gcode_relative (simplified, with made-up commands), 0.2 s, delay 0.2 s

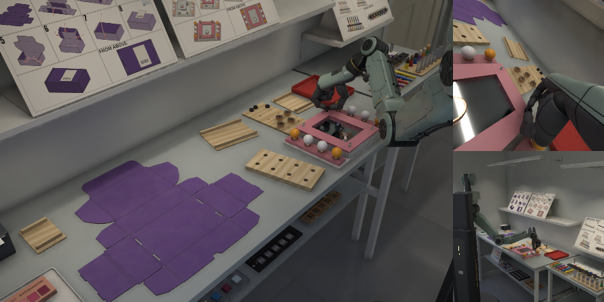R 275 -598 848, 2 -1 -100, 99 -15 2, 4, tips 22 39 128, 24 71 130, 8 53 79, -13 50 70. Base. Camera 459 813 1623, 11 -82 -57, -99 -12 -2

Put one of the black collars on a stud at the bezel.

G91 G1 X-0.2 Y0.9 Z-4.5 A0.0 B0.0 C0.0 S0.7
